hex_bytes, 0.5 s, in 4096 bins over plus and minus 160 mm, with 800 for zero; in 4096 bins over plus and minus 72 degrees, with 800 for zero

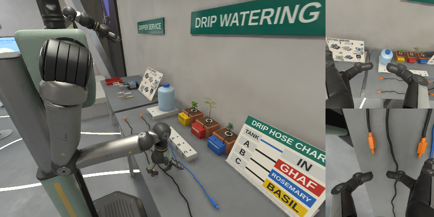R -27 599 501, -4 100 -3, 91 5 42, 28, tips 0 -24 129, 23 101 131, 0 22 130, -23 101 131. L -299 52 1160, 76 53 37, 44 -2 -90, 28, tips 0 24 129, 23 -102 129, 0 -22 131, -23 -102 129. Base. Camera 1452, -1 46 89, 100 3 0

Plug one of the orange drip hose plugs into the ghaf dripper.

9CA8FF8EF8B78027FEC6F8008008008008008008008008008008008008037FE80C800800800C71800800800800800800800800800800800800800800800
